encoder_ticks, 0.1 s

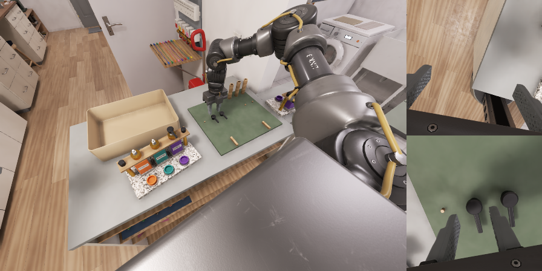R joints 103 44 -126 88 -63 11 -42, 551 -407 71, 0 0 -100, -8 -100 0, 40. L joints 132 39 -131 101 -72 28 145, 523 357 268, 0 0 -100, 0 -100 0, 110. Torso joints 798. Base. Head -34 53. Camera 112 -41 606, 50 -34 -80, -56 -83 0
3223,2548,614,3049,1326,2169,1569,40,3545,2491,553,3192,1229,2371,3693,110,798,0,0,2048,1660,2649

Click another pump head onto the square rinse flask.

3213,2546,613,3043,1333,2164,1569,40,3545,2490,553,3191,1229,2371,3692,110,798,0,0,2048,1660,2649
